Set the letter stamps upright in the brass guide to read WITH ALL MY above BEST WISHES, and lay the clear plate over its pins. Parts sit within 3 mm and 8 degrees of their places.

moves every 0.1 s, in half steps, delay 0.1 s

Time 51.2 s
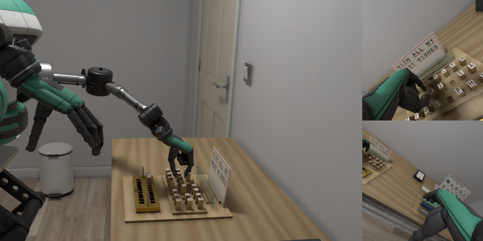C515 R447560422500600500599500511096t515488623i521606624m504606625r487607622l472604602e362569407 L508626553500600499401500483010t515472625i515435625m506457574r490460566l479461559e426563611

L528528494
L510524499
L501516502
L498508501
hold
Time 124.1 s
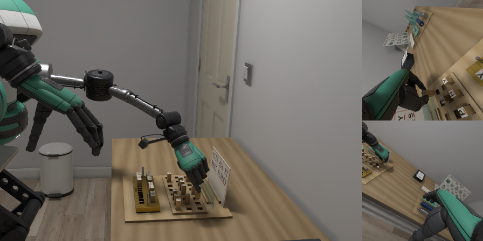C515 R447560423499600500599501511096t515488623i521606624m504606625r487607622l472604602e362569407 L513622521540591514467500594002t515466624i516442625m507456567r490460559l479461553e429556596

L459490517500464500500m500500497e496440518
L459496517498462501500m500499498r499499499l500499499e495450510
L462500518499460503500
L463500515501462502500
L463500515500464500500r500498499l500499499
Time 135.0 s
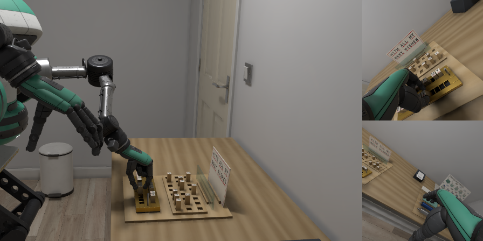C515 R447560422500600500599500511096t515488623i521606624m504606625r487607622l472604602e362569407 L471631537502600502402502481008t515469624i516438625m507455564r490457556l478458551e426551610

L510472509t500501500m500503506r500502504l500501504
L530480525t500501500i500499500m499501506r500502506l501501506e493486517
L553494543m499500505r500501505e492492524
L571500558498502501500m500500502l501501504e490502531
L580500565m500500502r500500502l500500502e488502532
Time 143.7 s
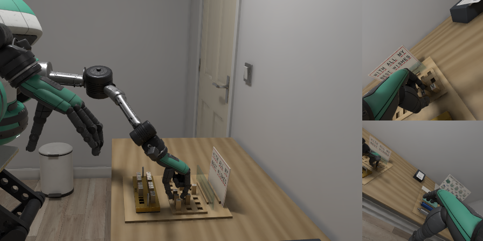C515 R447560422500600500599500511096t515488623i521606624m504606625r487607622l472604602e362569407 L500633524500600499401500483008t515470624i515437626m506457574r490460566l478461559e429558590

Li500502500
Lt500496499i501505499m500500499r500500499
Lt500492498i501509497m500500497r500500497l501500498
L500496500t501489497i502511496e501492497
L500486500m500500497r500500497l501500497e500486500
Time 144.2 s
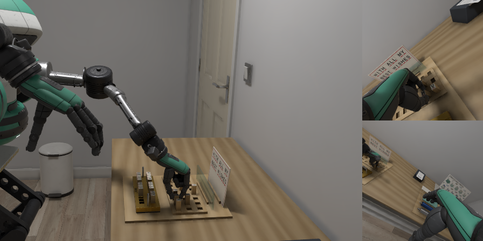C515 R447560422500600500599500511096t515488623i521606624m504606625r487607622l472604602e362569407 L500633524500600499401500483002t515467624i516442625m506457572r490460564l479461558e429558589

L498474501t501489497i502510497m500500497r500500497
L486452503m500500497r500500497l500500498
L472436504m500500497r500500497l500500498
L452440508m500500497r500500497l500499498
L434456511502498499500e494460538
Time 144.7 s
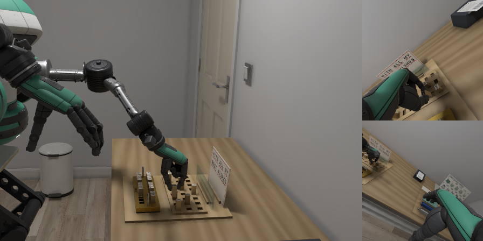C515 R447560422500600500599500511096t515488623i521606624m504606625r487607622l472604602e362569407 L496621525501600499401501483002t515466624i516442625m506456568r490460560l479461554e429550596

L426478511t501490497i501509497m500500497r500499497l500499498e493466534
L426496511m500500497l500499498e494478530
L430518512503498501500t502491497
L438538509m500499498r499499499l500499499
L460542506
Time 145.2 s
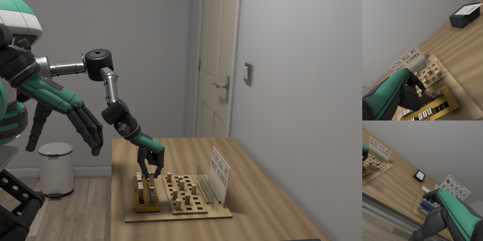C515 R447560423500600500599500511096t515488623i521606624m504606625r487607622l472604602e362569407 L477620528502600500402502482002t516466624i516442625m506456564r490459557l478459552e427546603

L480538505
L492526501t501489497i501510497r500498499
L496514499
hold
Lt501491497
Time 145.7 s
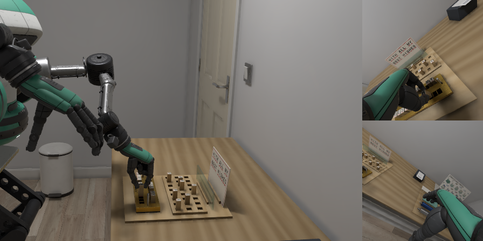C515 R447560422500600500599500511096t515488623i521606624m504606625r487607622l472604602e362569407 L472627528501600500402502482002t516465624i516441626m506455563r490457556l478458551e428549603

Lt500492498i501509497
Lt500493498i501508497
Lt500494498i501507497
L501502502499500498500i501506498r500500501
L501506502501500496500t501491497i501508497
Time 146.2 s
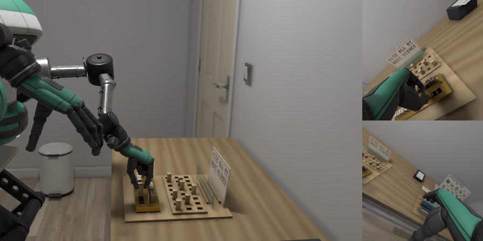C515 R447560422500600500599500511096t515488623i521606624m504606625r487607622l472604602e362569407 L472627528502600500402502482003t516466624i516441625m506455563r490457556l478458551e428549603

L501508502t501490497i502510497
L500508500t501490497
L500508500r500500499e501498496
L500508500
L500506500
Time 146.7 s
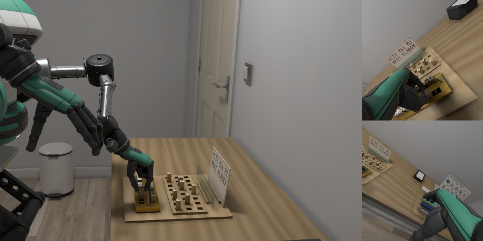C515 R447560422500600500599500511096t515488623i521606624m504606625r487607622l472604602e362569407 L473630529503600501402503482002t516466624i516442625m506455563r490457556l478458551e428550602

hold
hold
L500500500
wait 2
L500504500t500495499i500505499
L500510500t500499500i500501500
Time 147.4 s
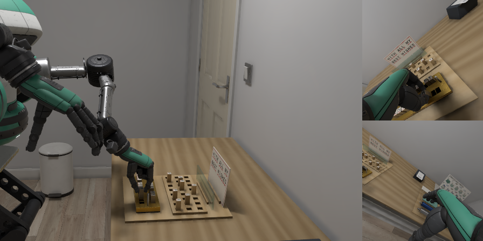C515 R447560422500600500599500511096t515488623i521606624m504606625r487607622l472604602e362569407 L472630529503600501402503482002t516466624i516441625m506455563r490457556l478458551e428550602

L500508500t500501500i500499500
L500504500t500502500i500499500
Lt500502500i500498500
L498498501t500502500i500498500
L498490501
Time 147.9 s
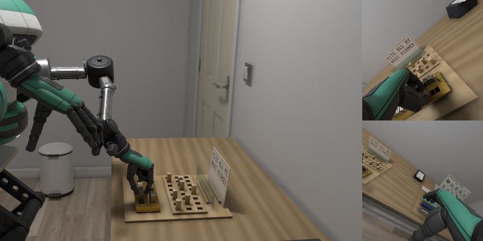C515 R447560422500600500599500511096t515488623i521606624m504606625r487607622l472604602e362569407 L473632529503600501402503482006t515469624i516439626m506455563r490457556l478458551e428551602

L500484500i499498500m500502503r500502504l501502502
L504476501m500501507r500501503l501503503
L515472499m500501507r500502507l500502505
L537480497m500500503r500500504
L564492494499500503500m500500502r500500504l500500503e503502480
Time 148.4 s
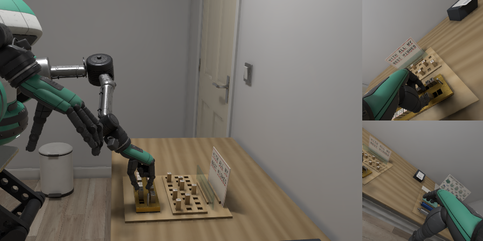C515 R447560423500600500599500511096t515488623i521606624m504606625r487607622l472604602e362569407 L475627528503600501402503482008t515469624i515437626m506457570r490459561l478461555e428549602

L583500494t500501500m500500502r500500502e505508471
L595500492498502501500r500500502l501500502e504514465
L599498491498502501500m500500502r500500502
L593500493498502501500m500500502l500500502
L575510495m500500502r500501501
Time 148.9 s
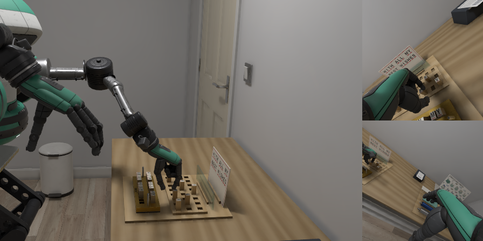C515 R447560422500600500599500511096t515488623i521606624m504606625r487607622l472604602e362569407 L499626526501600500402501483008t515470624i515437626m507457572r490459565l479461558e429554591

L554522496m500499502l500500501
L528526496e498534477
L508524499499502498500e500530494
L500516500e499522503
L500508500e498514501
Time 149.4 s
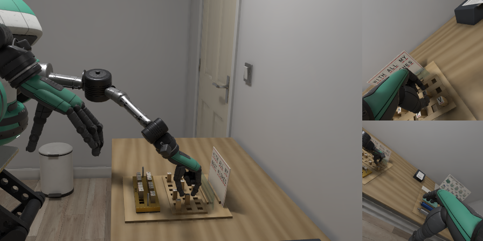C515 R447560422500600500599500511096t515488623i521606624m504606625r487607622l472604602e362569407 L508632526500600499401500484009t515470624i515437626m507456574r490460566l478461560e429562586

hold
hold
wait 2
Lt500498500i501504499
Lt500496500
Lt500496500i500504500
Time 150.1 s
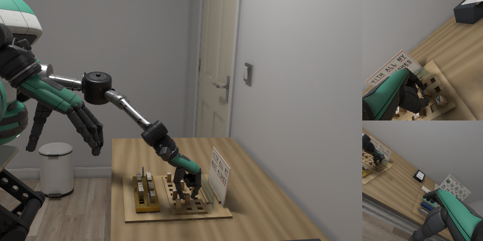C515 R447560423500600500599500511096t515488623i521606624m504606625r487607622l472604602e362569407 L508633526501600499401501484007t515469624i516439625m507456574r490460566l478461560e429563586

Lt499500500i499500500
Lt500497499i500504499m500500499l500500499
Lt501492498i502508497m500500497r500500497l501500497
L500498500t501490497i502510497
L500488500m500500497r500500497l501499497
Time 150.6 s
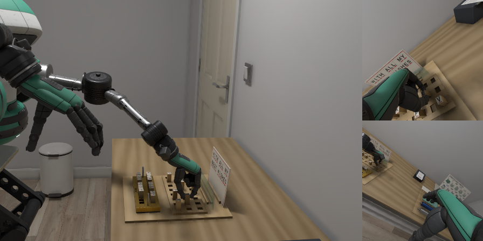C515 R447560422500600500599500511096t515488623i521606624m504606625r487607622l472604602e362569407 L508633526501600499401501484003t515467624i516442625m507456573r490460564l479461558e429563586

L498472501t501490497i501509497m500500497r500500497l501499497e501496510
L485450501i501510497m500500497r500500497e502490525
L468438501500498500500m500500497r500500497l500500498
L446440498m500500497r500500497l500500498
L427456496
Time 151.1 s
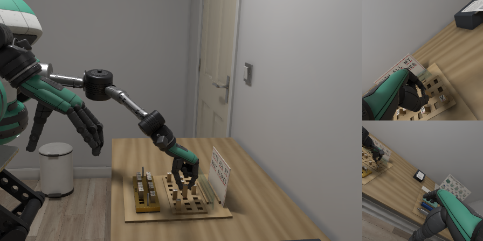C515 R447560423500600500599500511096t515488623i521606624m504606625r487607622l472604602e362569407 L504621525502600499401501483002t515466624i516442625m507456568r490460560l479460554e429558593

L416476498503498501500m500500497r500499498l500499498
L415494498e497484533
L415502498m500500497r499499499e497486527
L418506497
L434520498501498502500m500499498r499499499l500499499
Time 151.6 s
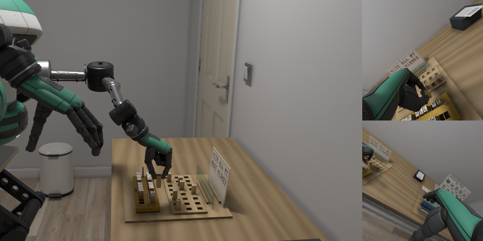C515 R447560422500600500599500511096t515488623i521606624m504606625r487607622l472604602e362569407 L482617525502600500402502483002t515466624i516442625m507456564r490459557l479459552e428555602

L453538500
L475542500
L492538501r500498499
L497526499
L500514500
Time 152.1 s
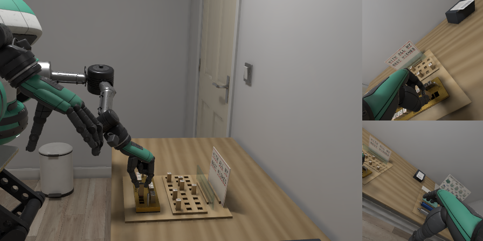C515 R447560422500600500599500511096t515488623i521606624m504606625r487607622l472604602e362569407 L473626524501600500402501482003t515466624i516442625m507455563r490457556l478458551e428560602

L500506500
hold
hold
hold
L500502500501500497500
L501504502
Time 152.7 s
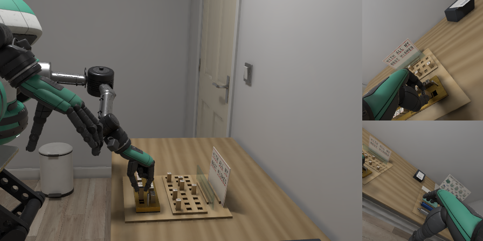C515 R447560423500600500599500511096t515488623i521606624m504606625r487607622l472604602e362569407 L473628524501600500402501482003t515466624i516442625m507455563r490457556l478458551e428560602

L500506500501500497500e501496497
L500506500
L500508500
L500510500
hold
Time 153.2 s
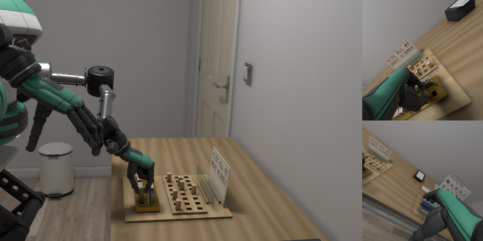C515 R447560422500600500599500511096t515488623i521606624m504606625r487607622l472604602e362569407 L473630524503600501402503482003t515466624i516442625m507455563r490457556l478458551e428560601

L498502501
hold
L500500500
hold
L500500500
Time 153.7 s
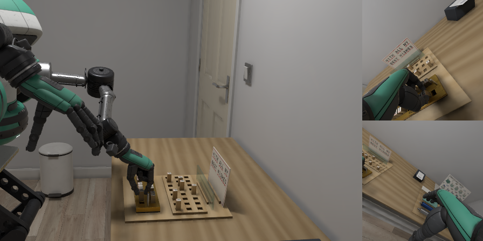C515 R447560423500600500599500511096t515488623i521606624m504606625r487607622l472604602e362569407 L473630524503600501402503482003t515466624i516442625m507455563r490457556l478458551e428561601

Lt501493498i501507497
L500504500t500498499i500502499
L500510500t500501500i500499500
Lt500501500i500499500
L498504501t500502500i500498500
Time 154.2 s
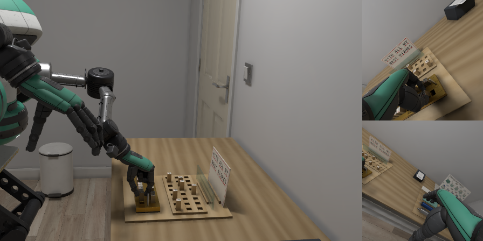C515 R447560422500600500599500511096t515488623i521606624m504606625r487607622l472604602e362569407 L473632524503600501402503482005t515468624i516440625m507455563r490457556l478458551e428561601

Lt500502500i500498500
L500498500
L500488500i499497500m500500502r500501502l500501501
L500480500500502500500m500501507r500502506l501502506
L504470505500512500500m500501505r500501504l500501504
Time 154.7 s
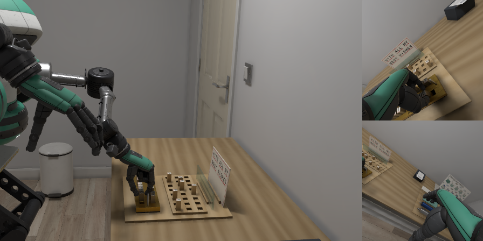C515 R447560422500600500599500511096t515488623i521606624m504606625r487607622l472604602e362569407 L473630524503600501402503482008t515470624i515437625m507455565r490458558l478459553e428561601

L510464511502522499500m499501507r500502506l500501503
L516476522504530499500m499501505r500501505l500500502e492474539
L520492527504536499500m500500505r500502503e490480544
L523498530504538499500m500500502r500500502e488488544
L526500531504538499500m500500502l500500502e486492545
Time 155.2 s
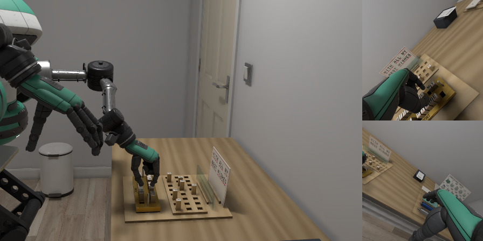C515 R447560423500600500599500511096t515488623i521606624m504606625r487607622l472604602e362569407 L478625530505600503401504511008t515470624i515436625m506457573r490460565l478460557e426556612

L528498531503536497500e485492541
L526500531503536497500r500500501e484492539
L524498532504538499500l501500501
L524500532504538499500
L526498531503538497500
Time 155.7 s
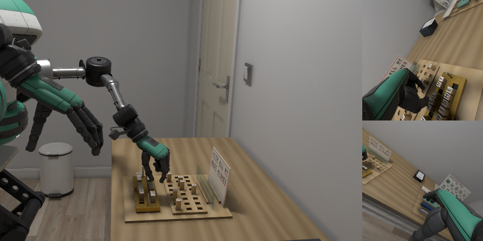C515 R447560423500600500599500511096t515488623i521606624m504606625r487607622l472604602e362569407 L485625539508600505411505545008t515470624i515436625m506457574r490460566l479460559e422553621

L526500531504538499500l500501501
L526500531504538499500
L525500529504538499500
L526498531504536499500
L526498531503538497500
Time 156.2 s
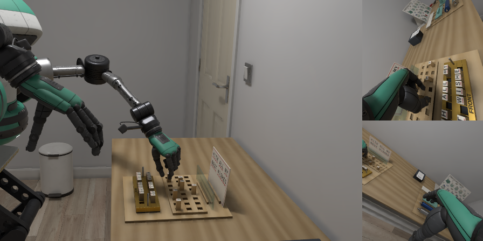C515 R447560422500600500599500511096t515488623i521606624m504606625r487607622l472604602e362569407 L492625547511599505433504574008t515470624i515436625m506457574r490460566l478461560e419553626

L524500532503538497500
L524500532504538499500
L526500531504538499500
L525502529504540499500
L523514528504540499500
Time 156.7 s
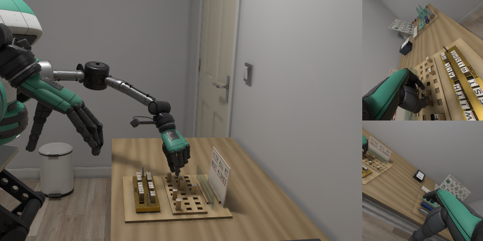C515 R447560423500600500599500511096t515488623i521606624m504606625r487607622l472604602e362569407 L499625555514599503463502593008t515470624i515436625m506457574r490460566l478461560e419561626

L519528525503536497500
L512532517503526497500
L508526510504516499500
L503518503502508499500e506504487
L500510500
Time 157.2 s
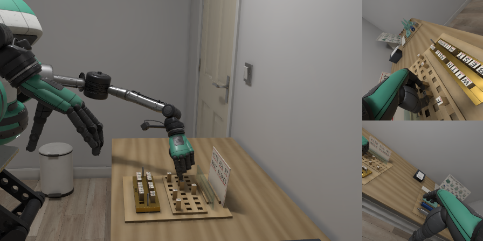C515 R447560423500600500599500511096t515488623i521606624m504606625r487607622l472604602e362569407 L503632559516599502484501599008t515470624i515436625m506457574r490460566l478461560e421567621

hold
hold
hold
Lt500496500i500504500
hold
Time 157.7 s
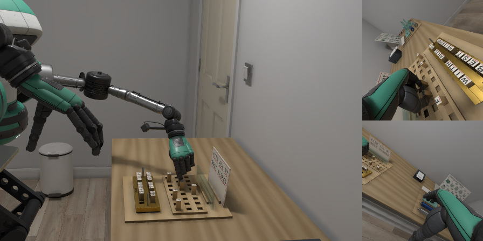C515 R447560423500600500599500511096t515488623i521606624m504606625r487607622l472604602e362569407 L503633559517599502483500599007t515469624i515437625m506457574r490460566l478461560e421567621

Li500504500
Lt500499500
Lt501495498i501506498m500500498r500500498l501500498
Lt501491497i502510497m500500497r500500497
L500496500t501490497i502510497m500500497r500500497l501499497
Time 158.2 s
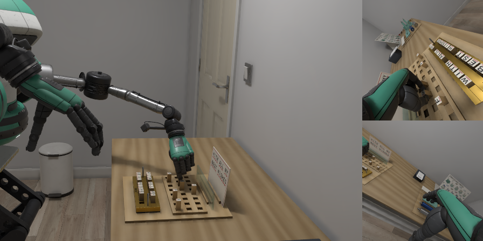C515 R447560423500600500599500511096t515488623i521606624m504606625r487607622l472604602e362569407 L503633559517599502483500599002t515466623i516441625m506457573r490460565l479461558e421567621

L500488500m500500497r500500497
L497476497500494500500m500500497r500500497l501500497
L492464490500484500500m500500497r500500497l500500498
L488456483500474500500t501490497m500500497r500500497l500500498
L479454471500468500500m500500497r500500497l500500498
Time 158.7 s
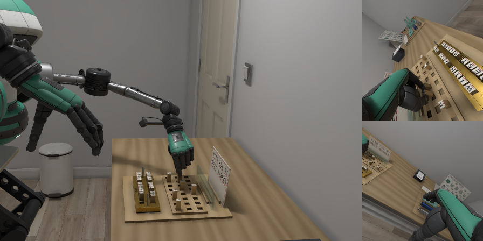C515 R447560423500600500599500511096t515488623i521606624m504606625r487607622l472604602e362569407 L501625557516599504473500596002t515465624i516441625m506457568r490460560l479460555e420562624

L475460464500466500500
L472470463500464500500m500500497r500499498l500499498e499442503
L472484463500464500500
L472492461500464500500
L472498461500462500500m500499498r500499499l500499499
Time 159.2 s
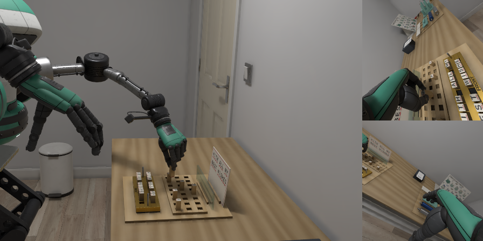C515 R447560422500600500599500511096t515488623i521606624m504606625r487607622l472604602e362569407 L494619548514598510443500582001t515465624i516441625m507456564r490459558l478459552e420548624

L474498462500462500500
L474500462500464500500
L474500462499464498500r499499499e512484468
L474500462499462498500e513484464
L474498462500462500500
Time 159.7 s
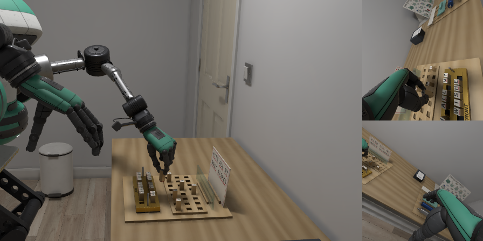C515 R447560423499600500599501511096t515488623i521606624m504606625r487607622l472604602e362569407 L487619538511598514418501558002t515465624i516441625m507455563r490458556l478459551e423542616

L474498462500464500500
L474498462500464500500
L472498463500464500500
L472500463499464498500
L474500462499464498500
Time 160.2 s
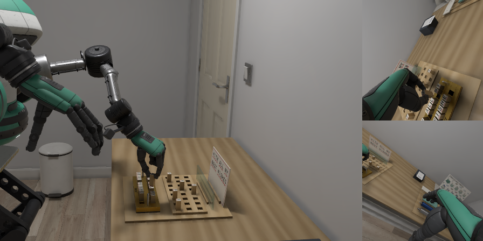C515 R447560423500600500599500511096t515488623i521606624m504606625r487607622l472604602e362569407 L479619527506598516404502526002t515465624i516441625m507455563r490458556l478459551e427543604

L474500462500464500500e508500440
L478500467500464500500e506498439
L483498476500464500500
L489508487500466500500
L496524495502468499500
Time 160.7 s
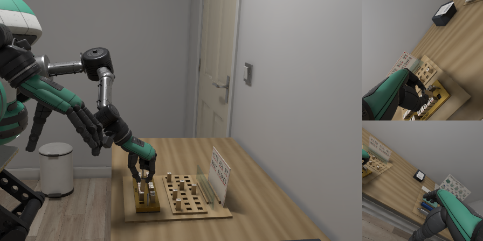C515 R447560422500600500599500511096t515488623i521606624m504606625r487607622l472604602e362569407 L474619520501599517400502493002t515465624i516441625m507455563r490458556l478459551e428544590

L499534498501478502500e505542477
L500532500500490500500e504550494
L501526502e503542503
L500516500e501528504
L500508500t502491498r500499499e501518502
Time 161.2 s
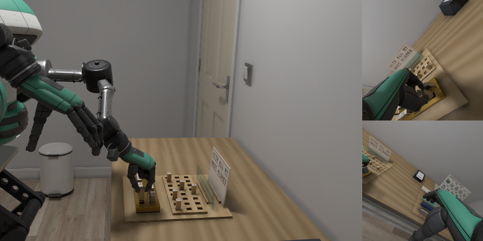C515 R447560423499600500599501511096t515488623i521606624m504606625r487607622l472604602e362569407 L474627520499598517402502482002t515465624i516441625m507455563r490458556l478459551e429554587

L500502500
hold
hold
hold
L499502503501500496500
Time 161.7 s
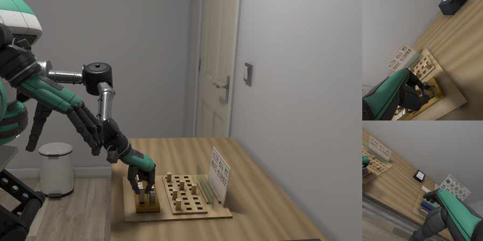C515 R447560422500600500599500511096t515488623i521606624m504606625r487607622l472604602e362569407 L474627520499598517402502482002t516465624i516441625m507455563r490457556l478459551e429555588

L497504503502500493500
L497506503
L498508501e500516500
L500510500e499524504
L500510500e499522503
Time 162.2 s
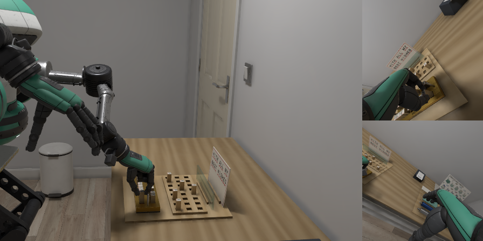C515 R447560422500600500599500511096t515488623i521606624m504606625r487607622l472604602e362569407 L473629520502598518402505482002t516465624i516441625m507455563r490457556l478459551e429558588

L500506500
hold
L500502500
hold
hold
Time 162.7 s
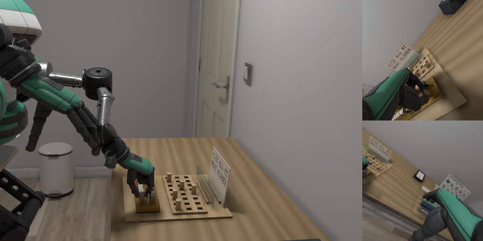C515 R447560422500600500599500511096t515488623i521606624m504606625r487607622l472604602e362569407 L473630520502598518402505482002t516465624i516441625m507455563r490457556l478459551e429560588

hold
L498504501t500495499i500505499
L498508501t501500500i500501500
L500508500t500501500i500499500
Lt500502500i500499500
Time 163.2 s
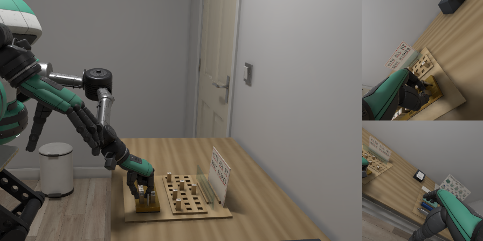C515 R447560422500600500599500511096t515488623i521606624m504606625r487607622l472604602e362569407 L473632520502598518402505482004t516467624i516440626m507455563r490457556l478459551e429560588

Lt500502500i500498500
L500496500i500498500
L500488500m500500501r500500501
L501476502t499501500m500502504r500501502l500501504
L501464504i499499500m500501507r500502506l500501503
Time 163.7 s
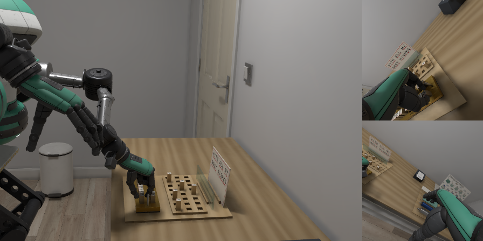C515 R447560422500600500599500511096t515488623i521606624m504606625r487607622l472604602e362569407 L473629520502598518402505482007t516469624i516437626m507456564r490458557l478459552e429559588

L505456507t499502500m500501505r500501504l501502506
L515462512i499499500l501501504
L524472519m500500502r500502503l500500503
L521484518r500502503l500500502
L513492512m500500502r500501503
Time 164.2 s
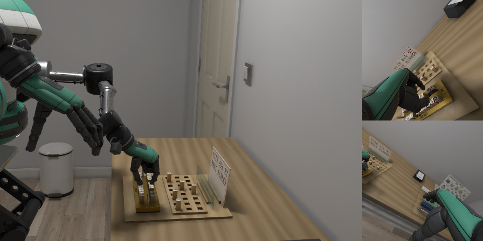C515 R447560423500600500599500511096t515488623i521606624m504606625r487607622l472604602e362569407 L478621524502598518402505482009t515470624i515436626m507457570r490461563l478460558e429556592

L506496504m500500502r500500502
Lm500500502l501500501
Lm499500502r500499501
Lm499500502r500499501
Lm500499502
Lt500504501i500494501m500499505
Lt499517502i499480502m499495522
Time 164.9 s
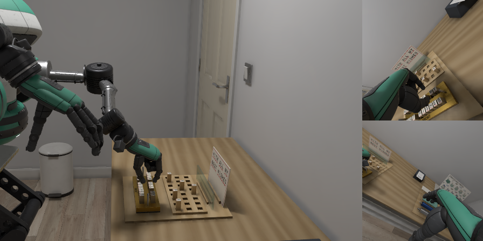C515 R447560423500600500599500511096t515488623i521606624m504606625r487607622l472604602e362569407 L478620524502598518402505482009t515471624i515436626m506457574r490460566l479461560e429555592

Lt500531501i505469501m498473543
Lt501533499i508469498m499449545
Lt501526496i507479496m501443526
Li505489497m502467507
Lm501484499
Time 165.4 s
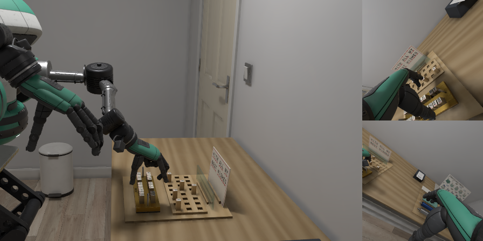C515 R447560422500600500599500511096t515488623i521606624m504606625r487607622l472604602e362569407 L478620524502598518402505482094t516509624i522397625m505403626r490460566l479461560e429555592

hold
Lm500496500
hold
hold
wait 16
R508506506501500497500 L511498507499500498500t500490502i500504501m500504500
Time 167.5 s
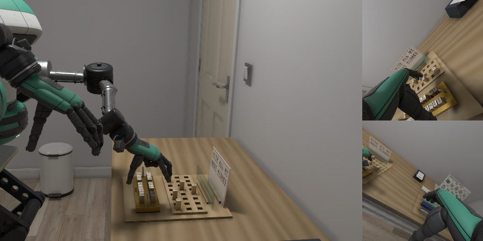C515 R447560422500600500599500511096t515488623i521606624m504606625r487607622l472604602e362569407 L478620524502598518402505482096t515513623i524394624m506394625r490460566l479461560e429555592

R519514512502500493500 L524498515497500497500t500484502i500510501m500510500e501494508
R538528523504498486500 L546500528495500498500t499483501i500513501m500512500e499496522
R554540532508498480500 L566500538492502496500t499488500i500512500m500512500e499502526
R565550539508498476500 L580498546490502495500t500489500i500512500m500512500e498504530
R570554543510498473500 L586498550489502493500t500487500i500512500m500512500e497506529
